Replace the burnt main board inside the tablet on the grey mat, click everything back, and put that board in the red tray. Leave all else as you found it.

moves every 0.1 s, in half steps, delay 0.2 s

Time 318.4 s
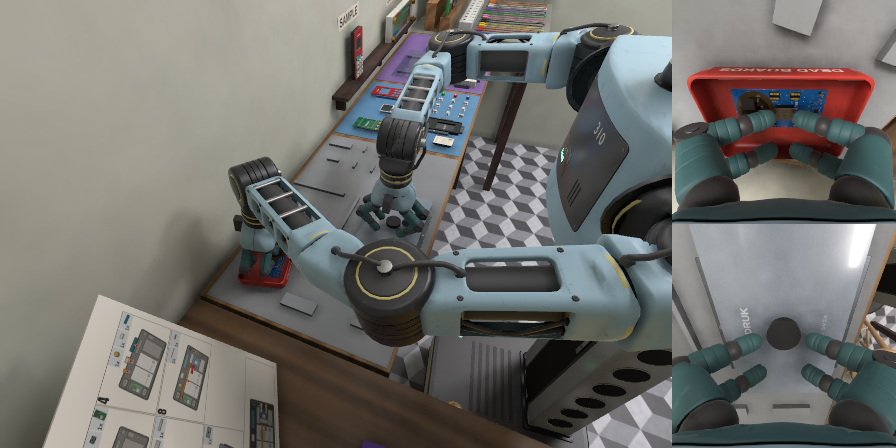C547 R520637380498600496591500458038t519473612i519527612m481527612r481473612e558576449 L453641364487599502483500401013t519515609i519485609m481485609r481515609e509579304

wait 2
R502478498t500497503i500503503m500504503r500497503 L502482500
R505454497 L502464498
R511422496i500503502m500503502r500497502 L507444497
R518398493 L514432492t500506500i500494500m500494500r500506500
R527384489 L531416485t500515505i500485505m500485505r500515505
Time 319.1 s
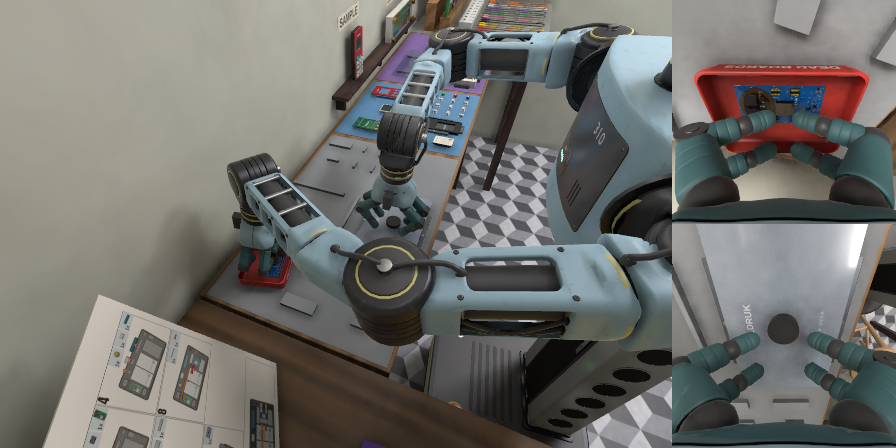C547 R520632379498600496591500458043t519470614i519530614m481530614r481470614e558574449 L453637364486599502483500401013t519515609i519485609m481485609r481515609e508577303

R531380485 L551402477m500485505r500515505
R534394484 L571398467
R529416485 L583400460m500495502r500505502e500462425
R522446490 L580418462e502466437
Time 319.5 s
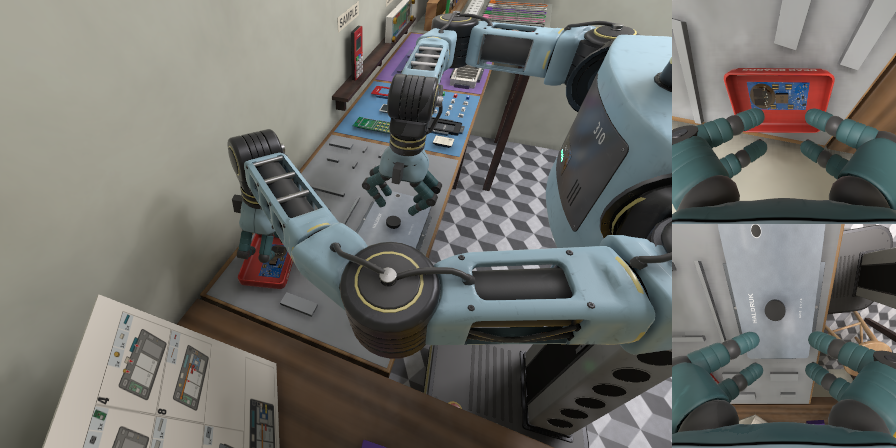C547 R524614378497600496591501458044t519470615i519530614m481530614r481470614e557566449 L459623362486599503483500401041t519529614i519472613m481472613r481528613e507572295

L567438468
L546462480
L527482489
hold
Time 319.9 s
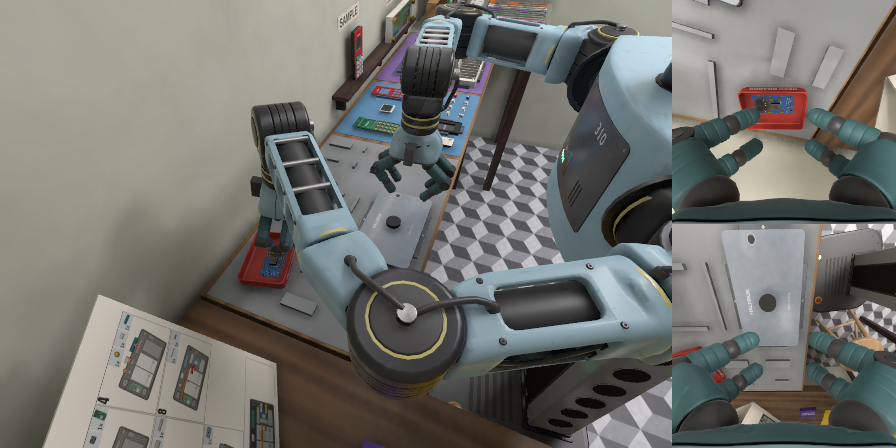C547 R527607376498600496591500458044t519470615i519530614m481530614r481470614e557564448 L470612356486599503483500401043t519530614i519470614m481470614r481530614e508568285

hold
hold
hold
hold
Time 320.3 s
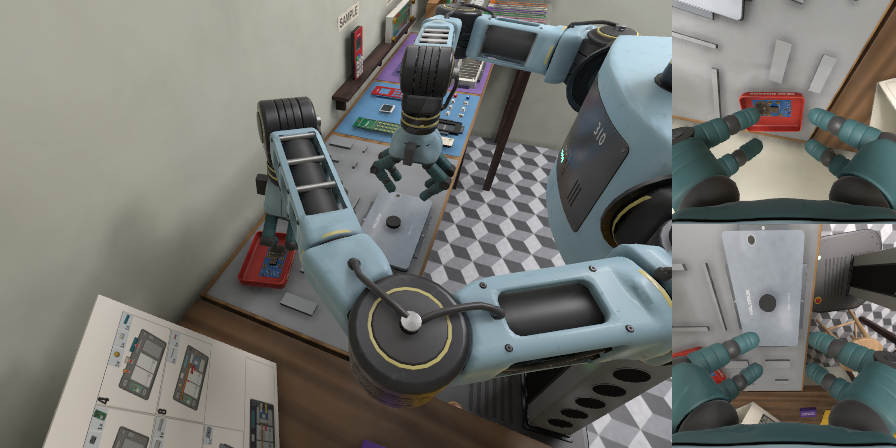C547 R526607376498600496591500458044t519470615i519530614m481530614r481470614e557564448 L471611356486599503483500401043t519530614i519470614m481470614r481530614e508567284

hold
hold
hold
L502498500
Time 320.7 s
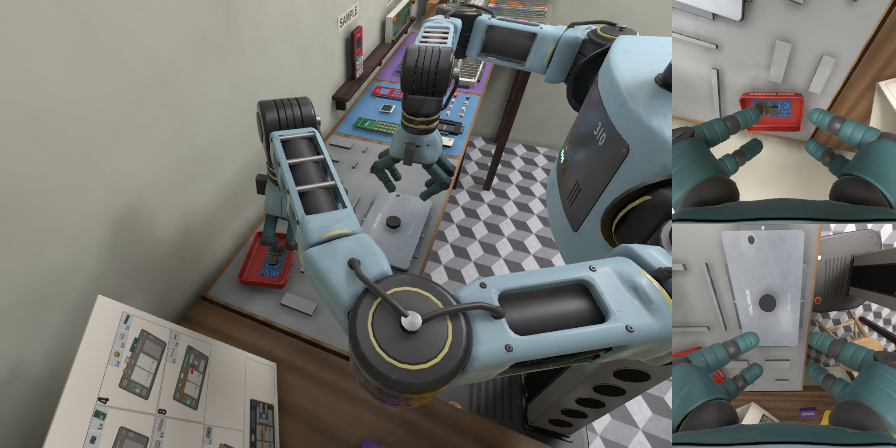C547 R526607376498600496591500458044t519470615i519530614m481530614r481470614e557564448 L471611356487599502483500401043t519530614i519470614m481470614r481530614e508567285

hold
